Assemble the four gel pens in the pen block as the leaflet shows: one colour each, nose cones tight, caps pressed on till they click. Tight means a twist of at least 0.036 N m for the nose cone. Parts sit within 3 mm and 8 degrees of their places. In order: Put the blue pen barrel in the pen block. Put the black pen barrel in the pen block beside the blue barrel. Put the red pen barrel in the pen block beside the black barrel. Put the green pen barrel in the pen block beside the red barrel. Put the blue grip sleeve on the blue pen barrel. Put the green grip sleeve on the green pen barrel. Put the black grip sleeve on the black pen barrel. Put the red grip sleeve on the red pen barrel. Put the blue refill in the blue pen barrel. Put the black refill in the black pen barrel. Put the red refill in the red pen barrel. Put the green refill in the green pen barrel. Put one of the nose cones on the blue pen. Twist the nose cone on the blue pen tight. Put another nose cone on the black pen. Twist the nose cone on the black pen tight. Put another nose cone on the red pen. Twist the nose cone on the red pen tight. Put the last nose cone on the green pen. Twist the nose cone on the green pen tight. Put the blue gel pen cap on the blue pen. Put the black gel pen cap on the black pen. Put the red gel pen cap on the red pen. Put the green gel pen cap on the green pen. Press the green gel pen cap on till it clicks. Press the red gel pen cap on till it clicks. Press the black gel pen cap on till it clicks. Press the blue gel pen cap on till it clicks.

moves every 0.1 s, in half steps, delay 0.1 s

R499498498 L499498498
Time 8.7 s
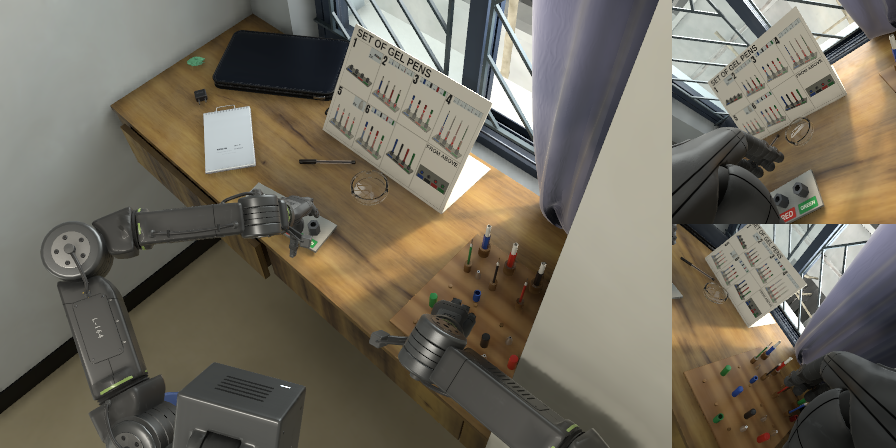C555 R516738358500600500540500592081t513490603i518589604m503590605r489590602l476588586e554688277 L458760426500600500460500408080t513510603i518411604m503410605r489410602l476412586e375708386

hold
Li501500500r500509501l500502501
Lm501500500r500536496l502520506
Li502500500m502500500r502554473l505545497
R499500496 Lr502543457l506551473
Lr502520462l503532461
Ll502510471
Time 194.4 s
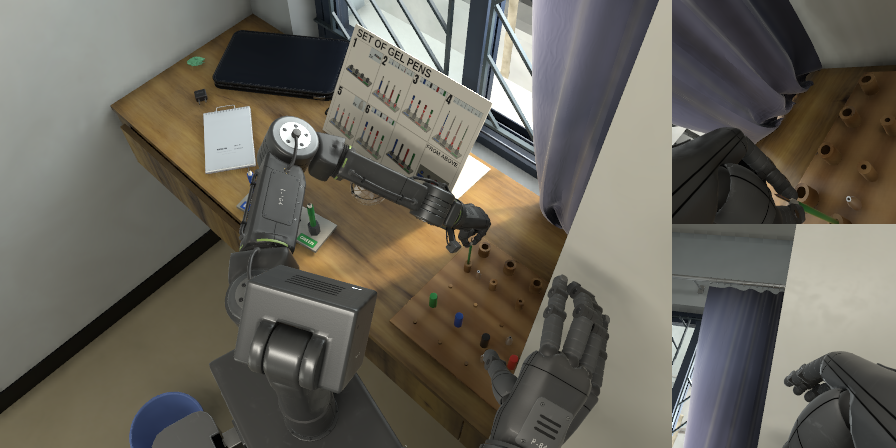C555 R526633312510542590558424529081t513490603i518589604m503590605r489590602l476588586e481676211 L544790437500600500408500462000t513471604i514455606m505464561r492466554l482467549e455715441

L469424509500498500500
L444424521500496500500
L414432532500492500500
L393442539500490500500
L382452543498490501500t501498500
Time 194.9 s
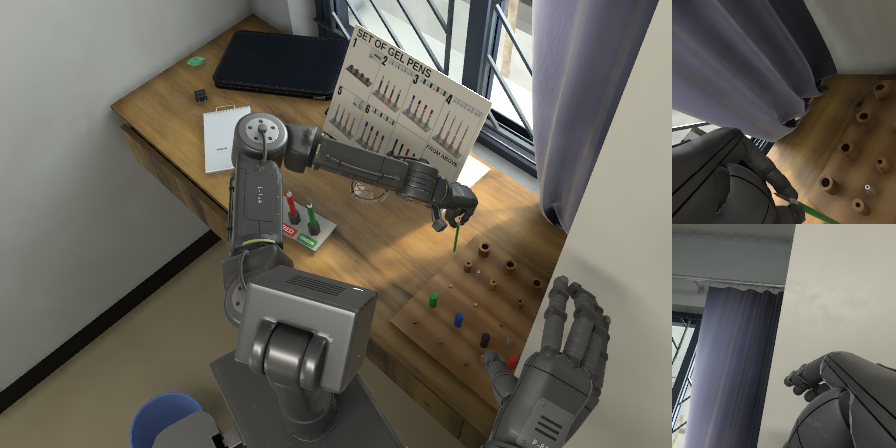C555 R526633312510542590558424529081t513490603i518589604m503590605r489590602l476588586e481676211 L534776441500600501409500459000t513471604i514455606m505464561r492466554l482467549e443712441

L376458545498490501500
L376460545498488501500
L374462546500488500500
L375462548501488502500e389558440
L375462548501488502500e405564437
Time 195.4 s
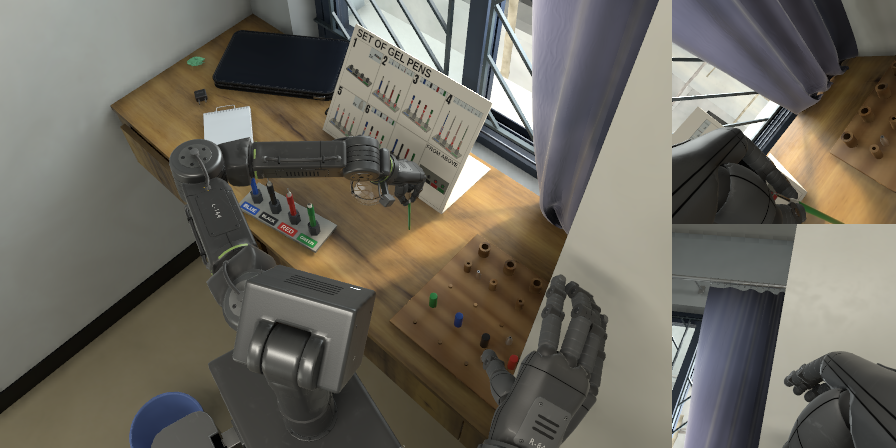C555 R525633312510542590558424529081t513490603i518589604m503590605r489590602l476588586e481676211 L506766452501600500413501451000t513470605i514455606m505464561r492467554l482467549e411722431

L377462547501488502500e415558435
L377462547501488502500e427554435
L375462548501488502500e437540438
L375462548499488503500e442522440
L377470547499488503500e443500442
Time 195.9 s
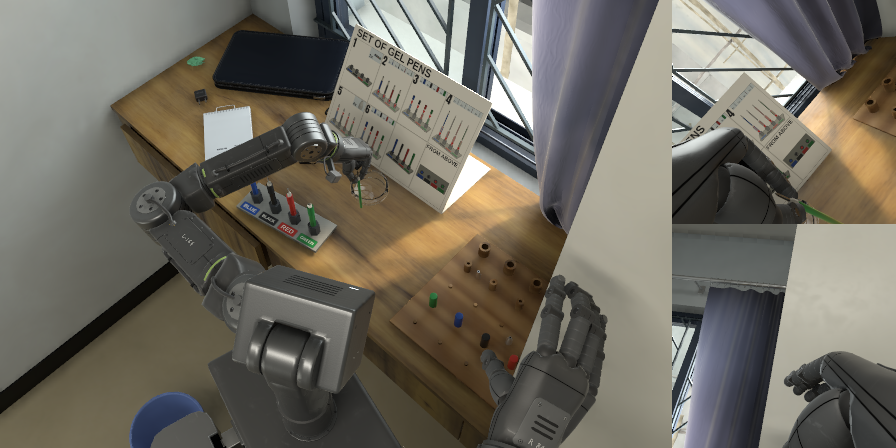C555 R525633312510542590558424529081t513490603i518589604m503590605r489590602l476588586e481676211 L483759461501600500417501444000t513470605i514455606m505464561r492467554l482467549e398731420

L382476545501490502500e449484446
L399496539501492502500e458476456
L422516531501494502500
L453532517
L477534508
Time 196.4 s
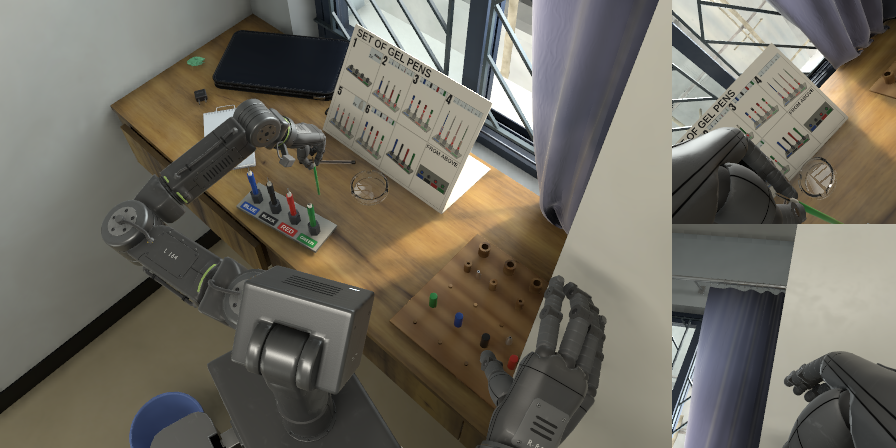C555 R525633312510542590558424529081t513490603i518589604m503590605r489590602l476588586e481676211 L461758469501600500420500440000t513470605i514455606m505464561r492466554l482467549e388729410

L494526502
hold
hold
hold
hold
hold
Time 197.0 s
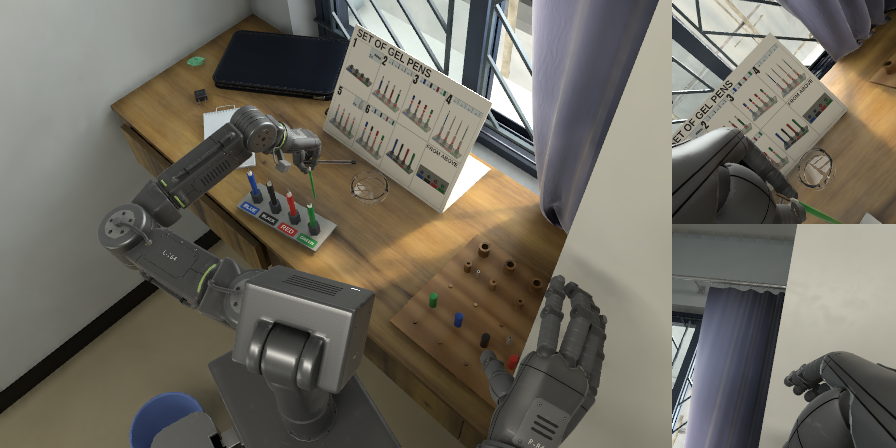C555 R525633312510542590558424529081t513490603i518589604m503590605r489590602l476588586e481676211 L460762470500600500421500439000t513470605i514455606m505464561r492466554l482467549e386730408

hold
L504498499
L506498498
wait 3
L492504495
L482506492
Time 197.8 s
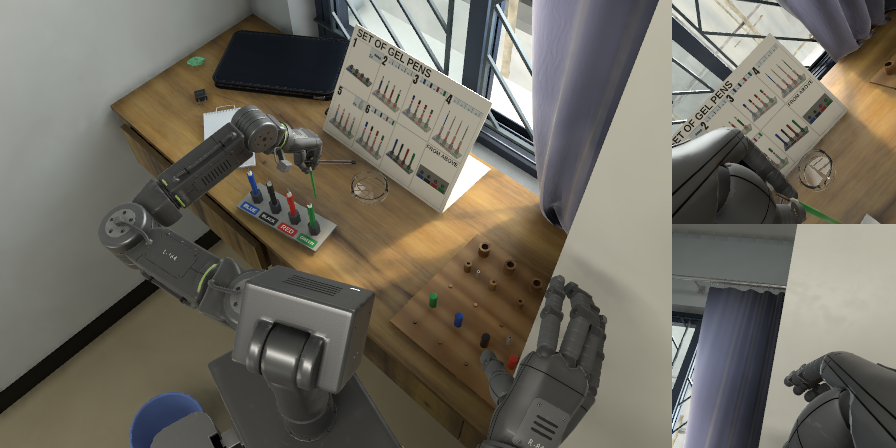C555 R525633312510542590558424529081t513490603i518589604m503590605r489590602l476588586e481676211 L460762470500600500421500439000t513470605i514455606m505464561r492466554l482467549e387729408

L479508489
L481508490
L489508493t499499500
L494508496
L499510498
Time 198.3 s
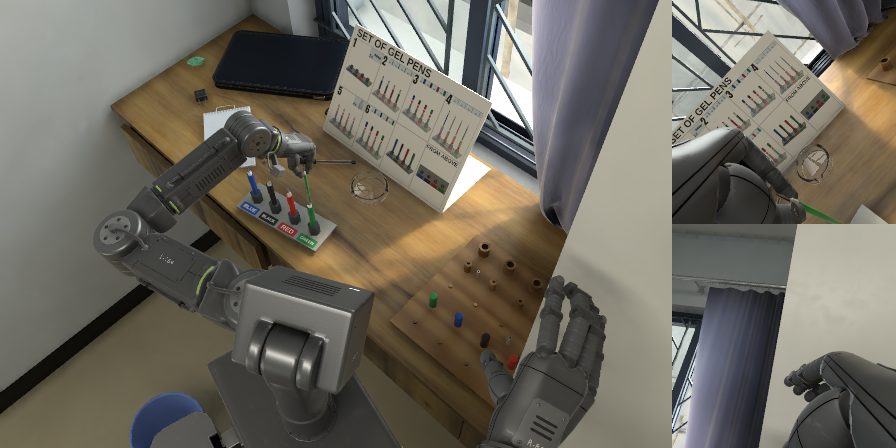C555 R525633312510542590558424529081t513490603i518589604m503590605r489590602l476588586e481676211 L457764468500600500421500439000t513471605i514455606m505464561r492466554l482467549e385730405

L502514499t500498499
L502516499e502508499
L502516499
hold
hold
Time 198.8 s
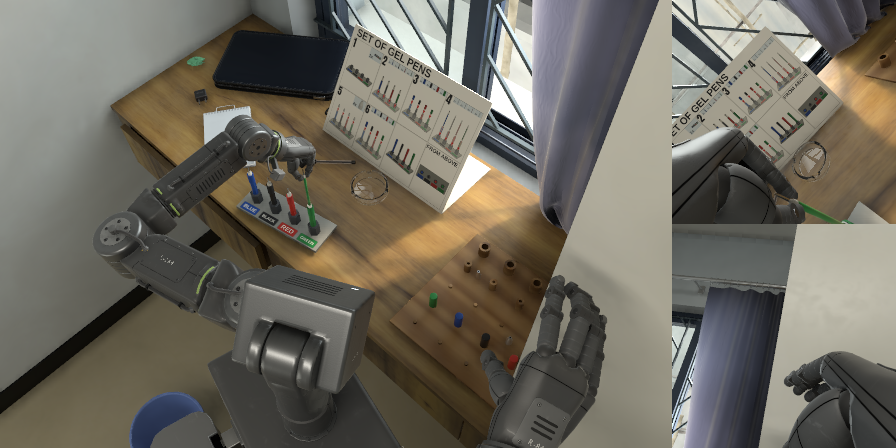C555 R525633312510542590558424529081t513490603i518589604m503590605r489590602l476588586e481675211 L456766468500600500421500439000t513470604i514455606m505464561r492466554l482467549e384731404

hold
hold
L501514497
L501534497
L501564497
L502586499e501512497
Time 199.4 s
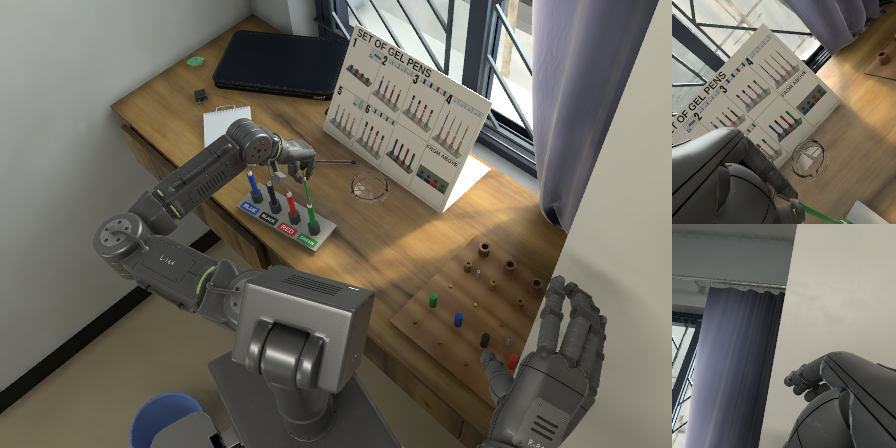C555 R525633312510542590558424529081t513490603i518589604m503590605r489590602l476588586e481675211 L456769468500600500421500439000t513470604i514455606m505464561r492466554l482467549e384731404

L500592500e501516497
L502584499e504518501
L502564499
L501546497
L501524497
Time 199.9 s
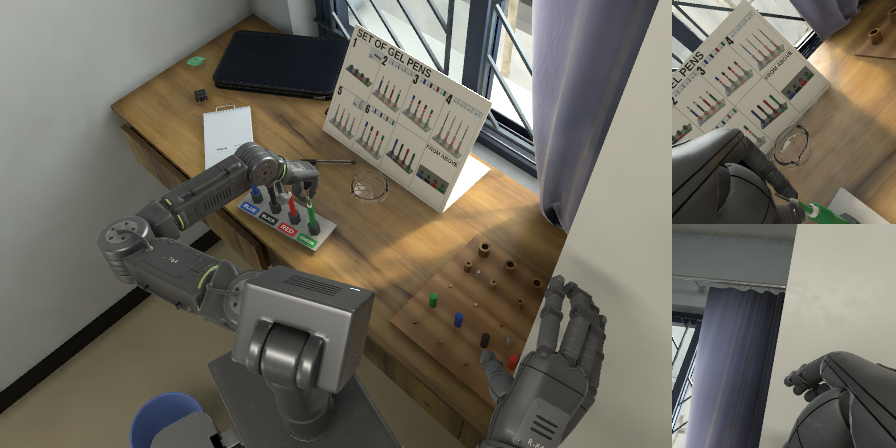C555 R525633312510542590558424529081t513490603i518589604m503590605r489590602l476588586e481676211 L456787469500600500421500439000t513470604i514455606m505464561r492466554l482467549e385734404

hold
hold
hold
Lt500499500i500501500
hold
Lt500501500i500499500
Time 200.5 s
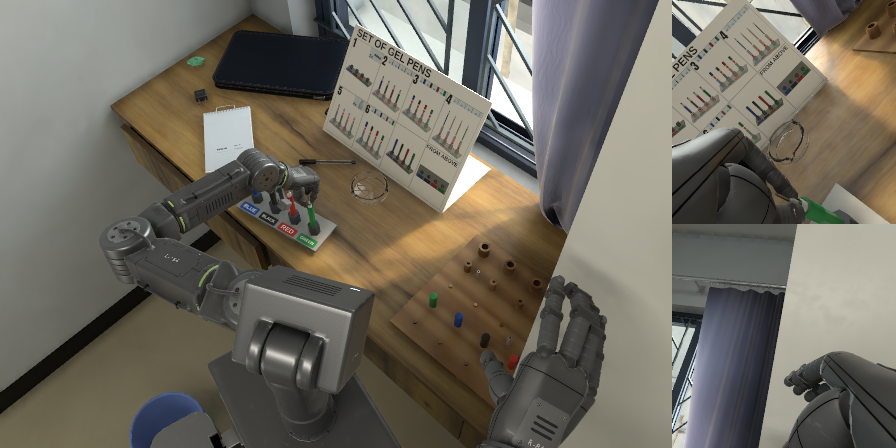C555 R525633312510542590558424529081t513490603i518589604m503590605r489590602l476588586e481676211 L456790468500600500421500439000t513471604i514454606m505464561r492466554l482467549e385734404

hold
Lt500502500i500498500
Lt500503500i500497500
Lt500504500i499493500
Lt500502500m500500501r500500501l500500501
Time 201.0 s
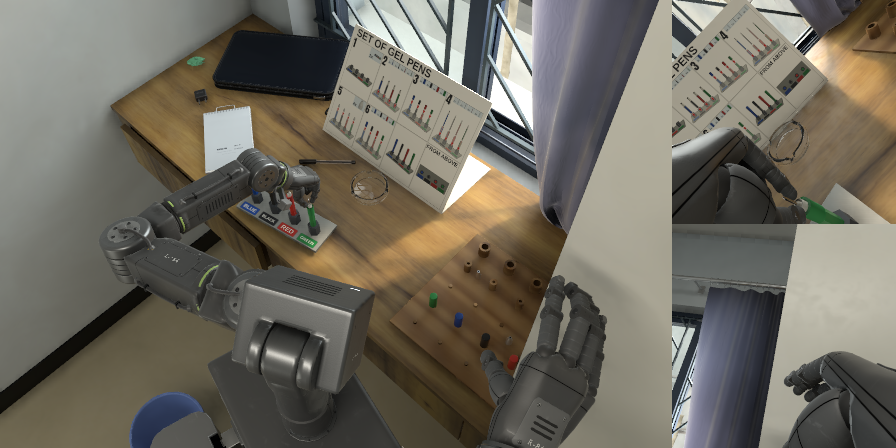C555 R525633312510542590558424529081t513490603i518589604m503590605r489590602l476588586e481676211 L456790468500600500421500439003t512473604i514452606m505464561r492466554l482467549e385734404

hold
hold
hold
hold
L502488499
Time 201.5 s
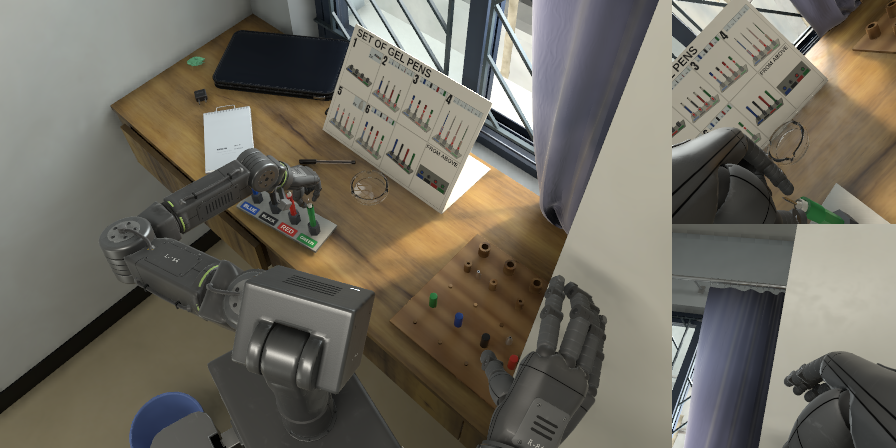C555 R525633312510542590558424529081t513490603i518589604m503590605r489590602l476588586e481676211 L456790468500600500421500439007t512475604i513447606m505463562r492467555l482467550e385734404

L502476499
L502460499
L501450497
L501454497
L501464497
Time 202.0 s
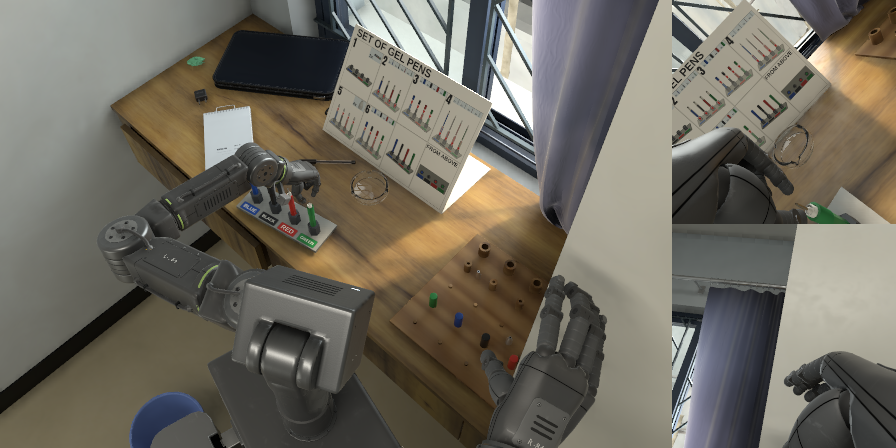C555 R525633312510542590558424529081t513490603i518589604m503590605r489590602l476588586e481676211 L456784468500600500421500439007t512475604i513447606m505463562r492467555l482467550e385733404

L502478499
hold
L502496499
hold
hold
Lt500501500i500498500m500500501
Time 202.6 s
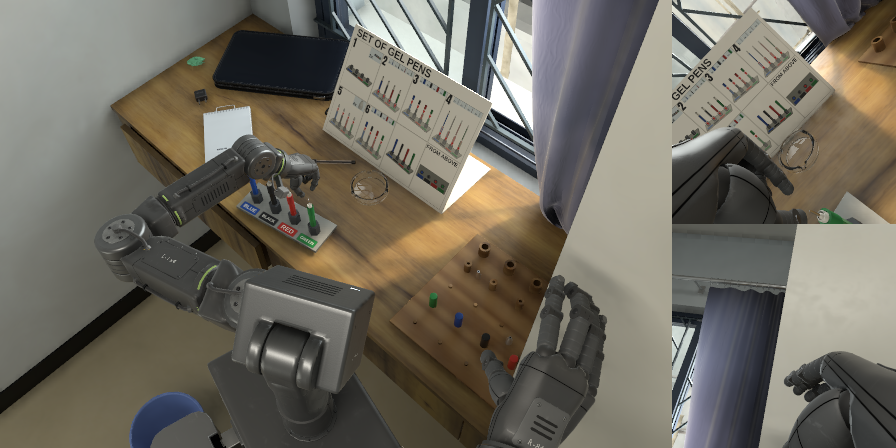C555 R525633312510542590558424529081t513490603i518589604m503590605r489590602l476588586e481676211 L456780468500600500421500439007t512475604i513447606m505463562r492467555l482467550e384732404

Lt500508502i500489502m499499510
Lt500521502i502478501m498489528
Lt500530499i504472499m499464539
Lt500527497i504477497m500454531
Li505485497m502459514
Lm502477502
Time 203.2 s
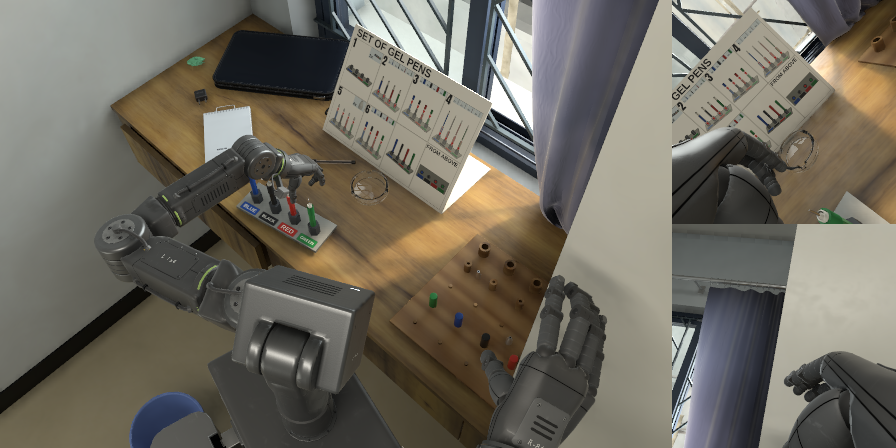C555 R525633312510542590558424529081t513490603i518589604m503590605r489590602l476588586e481676211 L456780468500600500421500439072t512506604i517416605m504426605r492467555l482467550e384732404

hold
Li501499500
hold
L504490499t500490501i500510501m500505500
L509476497t500485501i500515501m500511500e504502505
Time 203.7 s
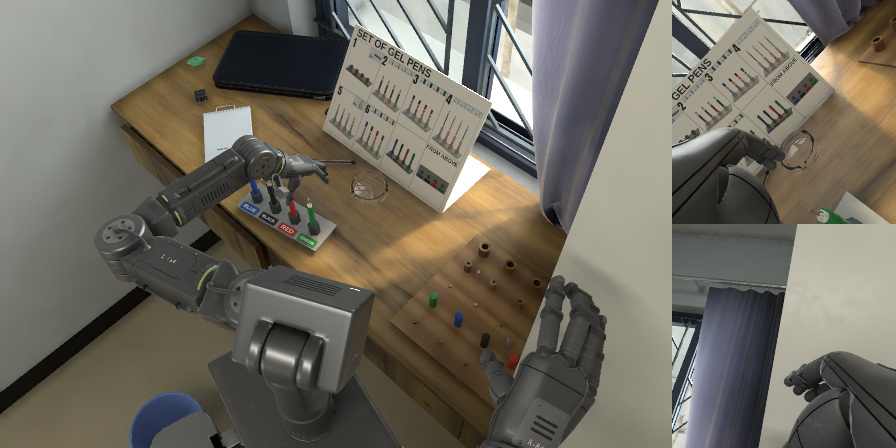C555 R525633312510542590558424529081t513490603i518589604m503590605r489590602l476588586e481676211 L456780468500600500421500439080t512510603i520410604m506411605r492467555l482467550e384732404

L529468487500502500500t500486501i500513501m500512500e506498511
L561472475500504500500t500488500i500511500m500511500e516496526
L593488462500508500500t500487500i500511500m500512500e528492543
L615508454500510500500t500487500i500510500m500512500e540488558
L628524449500512500500t500488500i500511500m500512500e553482570
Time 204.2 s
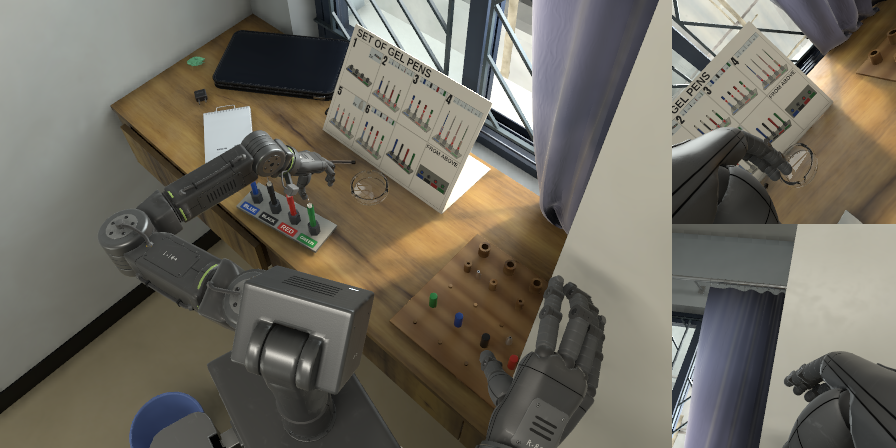C555 R525633312510542590558424529081t513490603i518589604m503590605r489590602l476588586e481676211 L467775464500600500419500441044t512488605i520433606m505429606r492467555l482467550e388731410

L632534448500514500500t500495500i500505500m500512500e564480577
L634538447500514500500t500497500i500506500m500506500
L632538448499514498500t501500500i500502500m500503500
L632538448499514498500t501499499i500503499
L631538446499514498500t500498500i500502500m500502500
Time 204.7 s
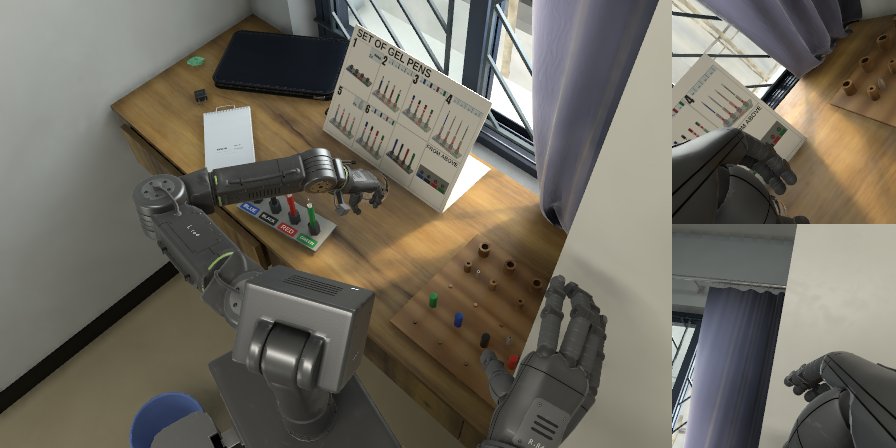C555 R525633312510542590558424529081t513490603i518589604m503590605r489590602l476588586e481676211 L494783454499600500414499449026t513480605i520442606m505441606r492467555l482467550e405725427

L633538445500514500500i500502500
Re500500500 L633538445499514498500t500499500r500500499l500500499e642468563
L633538445499514498500t500499500r500499500l501500500
L633540443499514498500m500501500
L631540444501514497500r500500501
